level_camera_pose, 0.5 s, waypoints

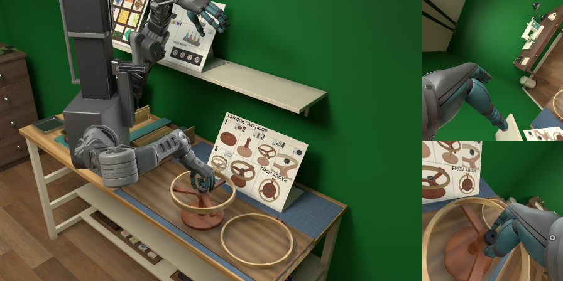R -7 947 1235, 0 100 -1, 97 -1 -26, 29, tips 15 16 124, 15 77 125, 6 43 74, -10 40 66. L 11 365 1305, 56 83 -1, -52 36 77, 96, tips 15 12 123, 21 -106 124, 4 -106 125, -13 -107 122. Base. Camera 1098, 1 51 86, 100 -3 0
R498737559500600499597499474029t500500500i500500500m500500500r500500500 L503591576556583499448536577096t500500500i500500500m500500500r500500500 B500500500

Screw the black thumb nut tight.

R498737559500600499582500557029t500499500
